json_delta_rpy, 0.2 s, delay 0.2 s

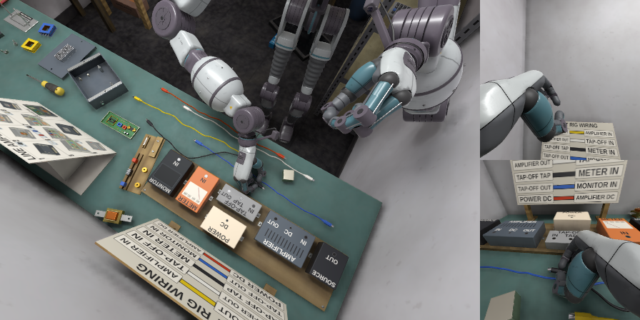R 697 -3 802, 19 52 -83, 94 -33 1, 2, tips 24 38 132, 27 68 136, 9 54 93. L 688 70 1310, 68 -51 -52, -69 -21 -70, 5, tips 24 -40 133, 27 -77 135, 8 -54 93. Base. Camera 908 -16 1650, -32 -9 -94, -33 94 3

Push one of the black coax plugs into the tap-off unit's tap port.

{"right": {"grip": 0.00, "thumb": {"thumb_x": 0.0, "thumb_y": 5.1, "thumb_z": -1.0}, "index": {"index_x": -0.5, "index_y": -0.3, "index_z": -0.8}, "middle": {"middle_x": 0.0, "middle_y": 0.0, "middle_z": -2.1}}}
